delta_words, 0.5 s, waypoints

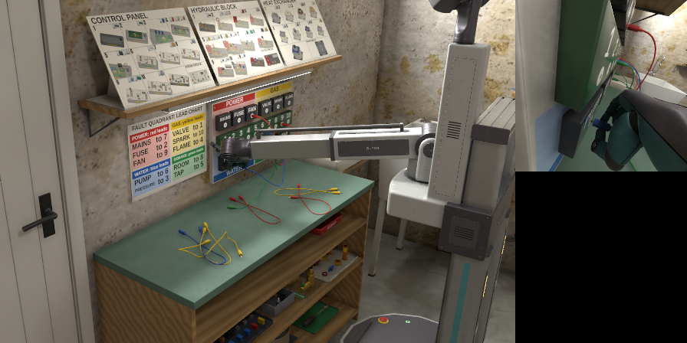R -88 899 2310, -21 89 41, 59 -21 78, 0, tips 17 36 104, 19 58 104, 7 33 74, -8 29 68, -17 31 60. Base. Camera 1027, 1 37 93, 100 -2 0

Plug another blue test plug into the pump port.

R left 9 away 5 tipaway 0 open 1t503518488i504481485m500500496r500500495l500500497 B500500500
